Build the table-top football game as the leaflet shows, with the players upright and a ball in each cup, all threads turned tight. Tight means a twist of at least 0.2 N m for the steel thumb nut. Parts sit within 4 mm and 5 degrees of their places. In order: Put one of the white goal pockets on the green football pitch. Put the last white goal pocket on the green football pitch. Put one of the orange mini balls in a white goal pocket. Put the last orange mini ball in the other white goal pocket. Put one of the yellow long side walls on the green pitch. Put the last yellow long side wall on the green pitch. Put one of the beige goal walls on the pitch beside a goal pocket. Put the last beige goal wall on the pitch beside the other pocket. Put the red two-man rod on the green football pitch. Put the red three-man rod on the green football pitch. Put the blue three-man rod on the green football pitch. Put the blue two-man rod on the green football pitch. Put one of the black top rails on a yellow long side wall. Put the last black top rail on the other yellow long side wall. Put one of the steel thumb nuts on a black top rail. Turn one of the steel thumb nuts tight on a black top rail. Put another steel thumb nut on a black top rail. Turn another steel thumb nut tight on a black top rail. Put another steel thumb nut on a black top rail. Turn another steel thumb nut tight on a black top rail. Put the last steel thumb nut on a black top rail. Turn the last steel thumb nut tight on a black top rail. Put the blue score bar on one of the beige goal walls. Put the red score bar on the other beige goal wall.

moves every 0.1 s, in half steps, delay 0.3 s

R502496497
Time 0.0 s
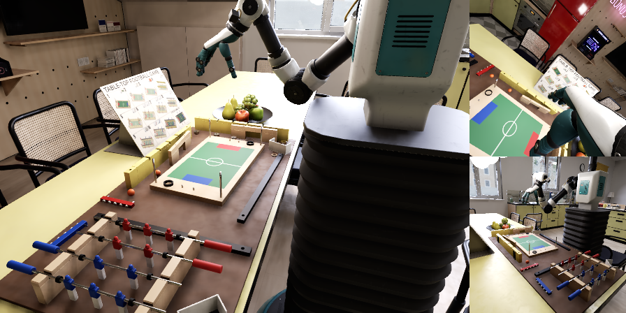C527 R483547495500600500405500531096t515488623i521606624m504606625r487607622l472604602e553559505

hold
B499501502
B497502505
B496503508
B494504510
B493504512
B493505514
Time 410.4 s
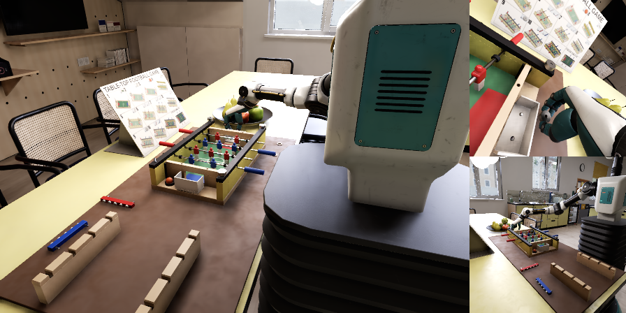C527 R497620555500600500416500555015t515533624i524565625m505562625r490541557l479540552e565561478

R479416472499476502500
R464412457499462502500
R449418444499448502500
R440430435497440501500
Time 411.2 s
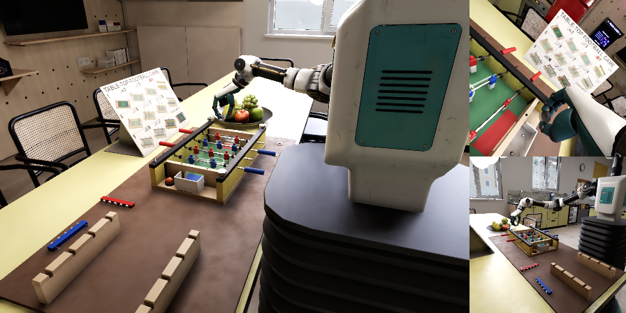C527 R485597542499600499401499517015t515533624i524565625m505562625r490542556l478542551e567552483

R490486485
Rt501526490i498484495r500501500
R504496497500500500500
hold
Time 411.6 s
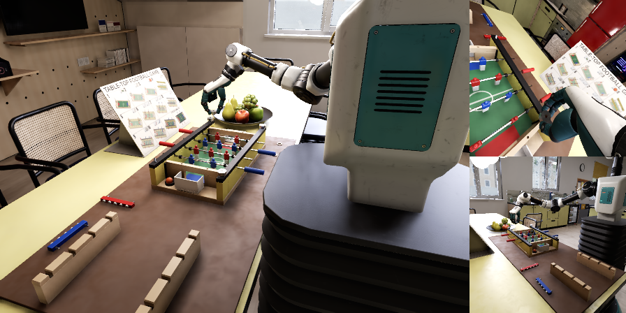C527 R478590534498600498401498490015t515533624i524565625m505562625r490542556l478542551e557553483

hold
hold
B499507504
Rt504527490i497486495m500488495 B498521511
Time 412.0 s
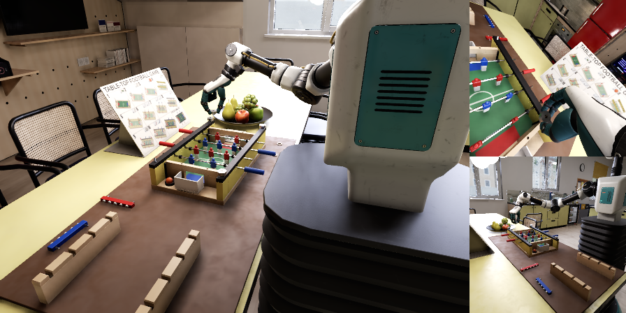C527 R478590534498600498401498489015t513532624i525563625m505562625r490543556l478542551e557553483

B497536518
B496548524
B495556529
Rt505527489 B494562532
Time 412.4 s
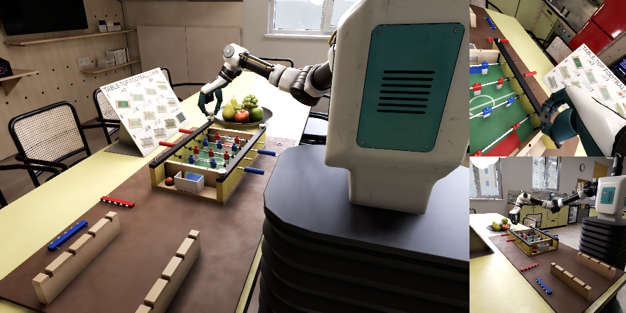C527 R474591529498600497401498487015t513532624i524563625m506562625r490543556l478542551e554553479

B493562532
B493559531
B495550527
B496539521
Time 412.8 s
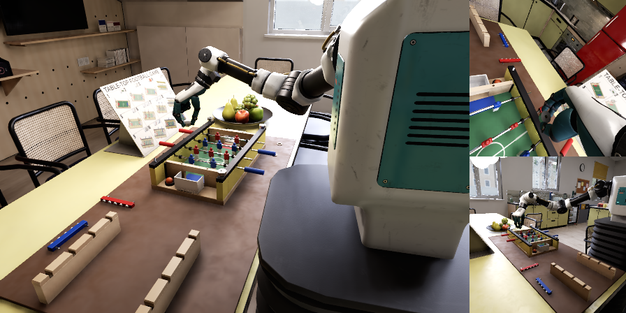C527 R455590496499600498402498479015t513532624i524564625m506562625r490543556l478542551e541553457

B498525513
B499511506
Rt505526489i497484494
hold
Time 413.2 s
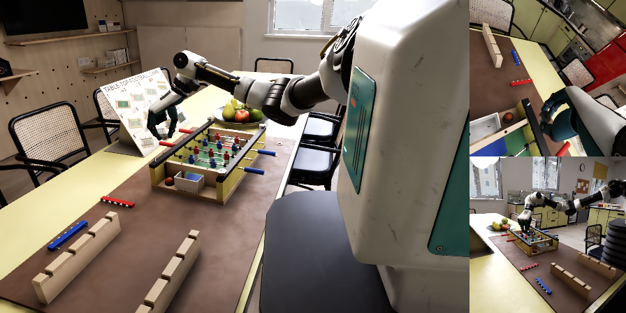C527 R442590469499600498404498472015t514532624i524564625m506562625r490543556l478542551e529553434

hold
hold
hold
hold
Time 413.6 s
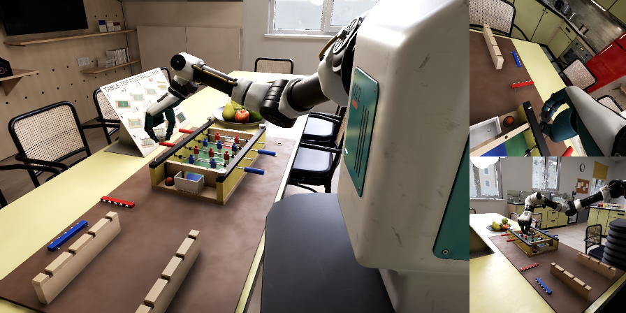C527 R441591469499600497404498472015t515532624i524564625m506562625r490543556l478542551e527553431

hold
hold
R496498486500488500500
R488502473499476502500
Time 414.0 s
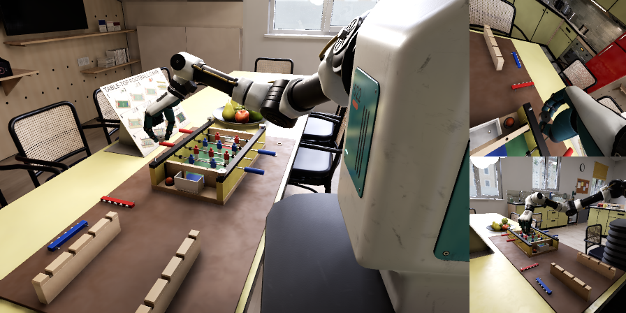C527 R441590467499600497404498472015t515532624i523564625m506561625r490543556l478542551e528553432

R481514460499466502500
R479526456499462502500
R484534466499472502500
R495534484
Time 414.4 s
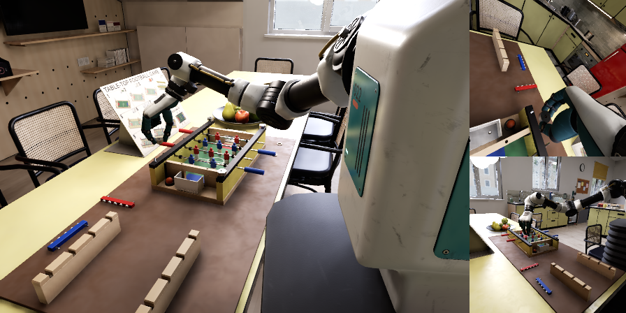C527 R440591466499600497407498464015t515532624i523564625m506561625r490543556l478542551e525553430

R505522496
R505508498
Rt502526490m500489495
hold
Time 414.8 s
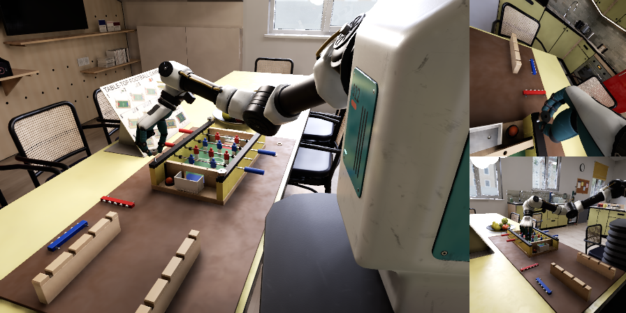C527 R436598460499600496415497448015t515532624i523564625m506561625r490543556l478542551e517555426

hold
R499496497
R499496497501500503500
hold
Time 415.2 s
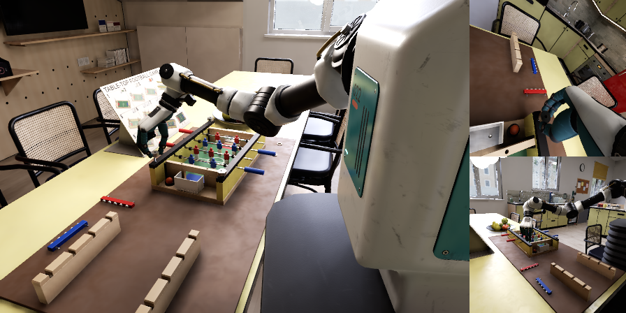C527 R436599460498600496415497448015t515532624i523564625m506561625r490543556l478542551e517556426

hold
hold
R502500497
R502506497
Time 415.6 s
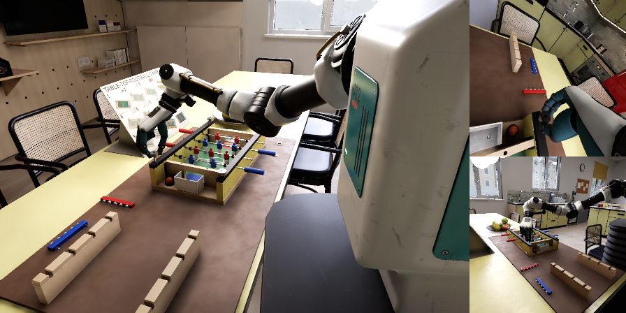C527 R436599460497600496415496448015t515532624i523564625m506561625r490543556l478542551e517556426

R502508497
R502506497
hold
hold
hold
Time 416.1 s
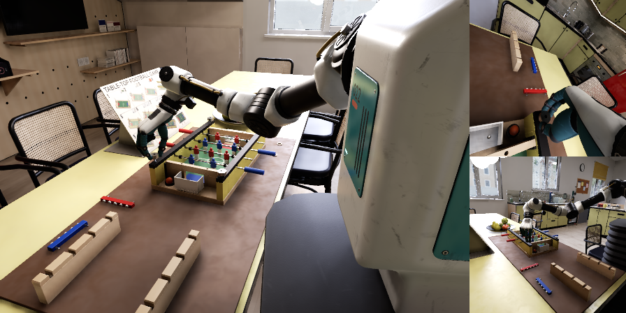C527 R436601460497600496415496448015t515532624i523564625m506561625r490543556l478542551e517556425

R502500497
R504504497500504500500
R504504497500526500500
R505498498502552501500
R506496497502570501500
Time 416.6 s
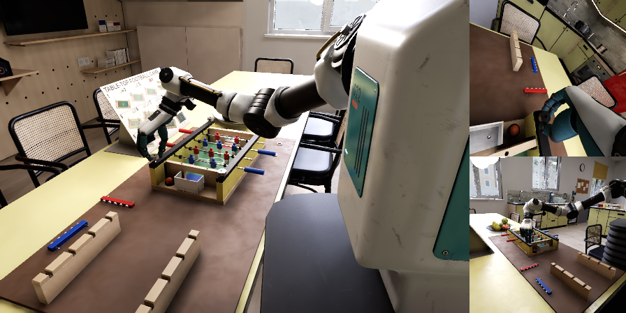C527 R436602460497600496415496448015t515532624i523564625m506561625r490543556l478542551e517557425

R505496496500576500500
R503496495499580502500
R503496495501584503500
R503496495502586501500
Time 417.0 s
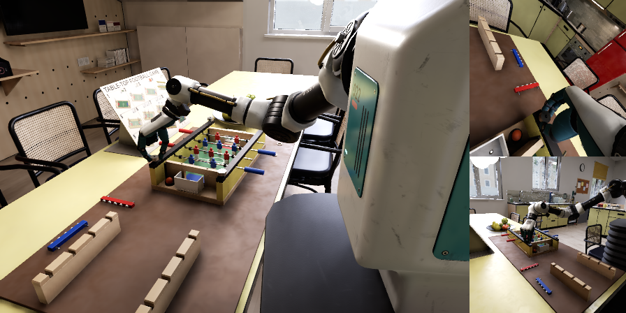C527 R436603459496600498402496482015t514532624i523564625m506562625r490543556l478542551e528561427

R503496495500592500500
R501496494500596500500
R501496494500600500500
R501496494501600498500
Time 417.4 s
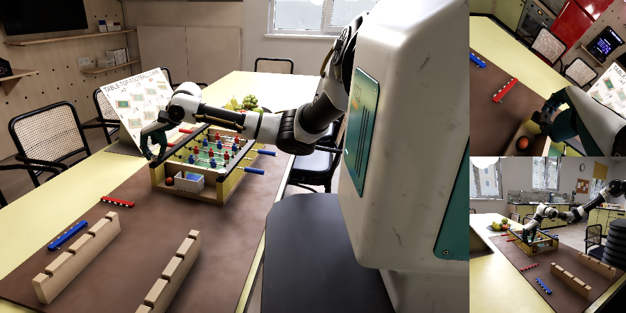C527 R436603459495600500408495539015t514532624i523564625m506562625r490543556l478542551e536568423

R501496494501600498500t505526490
R501496494501598498500
R500496496501598498500
R498496495499598497500
